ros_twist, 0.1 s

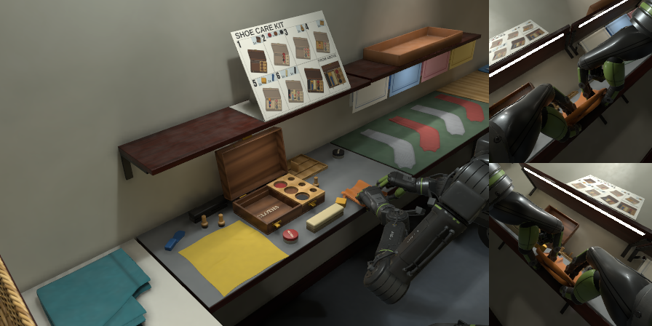R 453 -16 11, 64 31 -70, 63 30 71, 15, tips 15 23 125, 24 54 125, 7 53 127, -10 40 66, -21 39 60. L 455 52 10, 65 -31 -70, -64 29 -71, 16, tips 15 -22 125, 25 -52 126, 7 -54 127, -10 -40 66, -22 -39 60. Base. Camera -309 1176 913, 69 -54 -48, -64 -77 -6

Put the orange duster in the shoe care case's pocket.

right_twist: {linear: {x: -0.003, y: -0.001, z: 0.002}, angular: {x: 0.00, y: 0.00, z: 0.00}}
right_gripper: {position: 0.010}
right_thumb: {thumb_x: 0.000, thumb_y: 0.000, thumb_z: 0.000}
right_index: {index_x: 0.001, index_y: -0.014, index_z: 0.001}
right_middle: {middle_x: -0.006, middle_y: 0.027, middle_z: 0.005}
right_ring: {ring_x: 0.000, ring_y: 0.000, ring_z: 0.000}
right_little: {little_x: 0.000, little_y: 0.000, little_z: 0.000}
left_twist: {linear: {x: -0.003, y: -0.001, z: 0.002}, angular: {x: 0.00, y: 0.00, z: 0.00}}
left_gripper: {position: 0.000}
left_thumb: {thumb_x: 0.000, thumb_y: -0.037, thumb_z: 0.000}
left_index: {index_x: -0.005, index_y: 0.011, index_z: -0.004}
left_middle: {middle_x: 0.003, middle_y: 0.018, middle_z: -0.008}
left_ring: {ring_x: 0.000, ring_y: 0.002, ring_z: -0.016}
left_little: {little_x: 0.008, little_y: 0.000, little_z: -0.020}
cmd_vel: {linear: {x: 0.000, y: 0.000}, angular: {z: 0.00}}
